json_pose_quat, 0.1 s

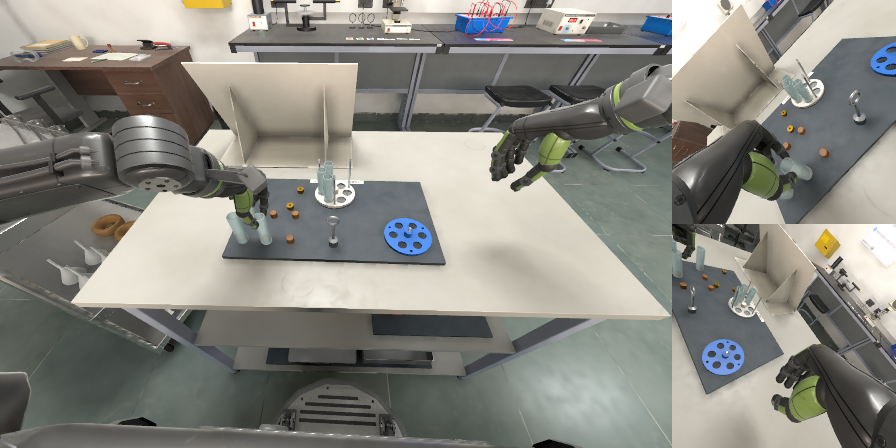R 437 -278 1029, 0 0 -100, 86 51 0, 16, tips 15 31 124, 22 62 125, 4 62 125, -13 62 121, -28 65 109. L 416 169 939, 0 0 -100, -97 23 0, 9, tips 15 -29 124, 16 -62 125, 6 -44 70, -10 -40 62, -21 -40 56. Base. Head 2 48. Camera 100 3 1274, 67 3 -74, 4 -100 0
{"right": {"position": [0.437, -0.278, 1.029], "rotation": [0.001, 0.497, 0.868, 0.002], "gripper": 0.016, "thumb": [0.015, 0.031, 0.124], "index": [0.022, 0.062, 0.125], "middle": [0.004, 0.062, 0.125], "ring": [-0.013, 0.062, 0.121], "little": [-0.028, 0.065, 0.109]}, "left": {"position": [0.416, 0.169, 0.939], "rotation": [0.002, 0.622, -0.783, 0.000], "gripper": 0.009, "thumb": [0.015, -0.029, 0.124], "index": [0.016, -0.062, 0.125], "middle": [0.006, -0.044, 0.070], "ring": [-0.010, -0.040, 0.062], "little": [-0.021, -0.040, 0.056]}, "base": [0.000, 0.000, 0.000], "head": [0.041, 0.838]}

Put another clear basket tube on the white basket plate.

{"right": {"thumb": [0.015, 0.030, 0.124], "middle": [0.004, 0.063, 0.125]}, "left": {"gripper": 0.000, "thumb": [0.016, -0.041, 0.121], "index": [0.017, -0.051, 0.121], "middle": [0.006, -0.044, 0.067], "ring": [-0.010, -0.040, 0.059], "little": [-0.021, -0.039, 0.054]}}
